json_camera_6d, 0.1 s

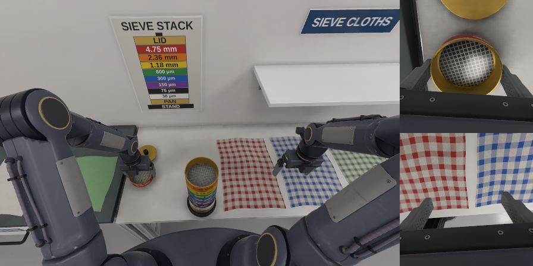R 347 149 680, 0 64 77, 100 -2 2, 110. L -259 183 789, 0 64 77, 100 -2 2, 102. Base. Head -6 50. Camera 751, 0 -64 -77
{"right": {"position": [0.347, 0.149, 0.680], "rotation": [-0.030, -0.768, 0.639, 1.000, -0.022, 0.019], "gripper": 0.110}, "left": {"position": [-0.259, 0.183, 0.789], "rotation": [-0.027, -0.769, 0.638, 1.000, -0.021, 0.018], "gripper": 0.102}, "base": [0.000, 0.000, 0.000], "head": [-0.113, 0.873]}

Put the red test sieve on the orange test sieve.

{"right": {"position": [0.347, 0.149, 0.680], "rotation": [-0.029, -0.769, 0.639, 1.000, -0.022, 0.019], "gripper": 0.110}, "left": {"position": [-0.259, 0.167, 0.771], "rotation": [-0.027, -0.769, 0.639, 1.000, -0.020, 0.018], "gripper": 0.092}, "base": [0.000, 0.000, 0.000], "head": [-0.113, 0.873]}
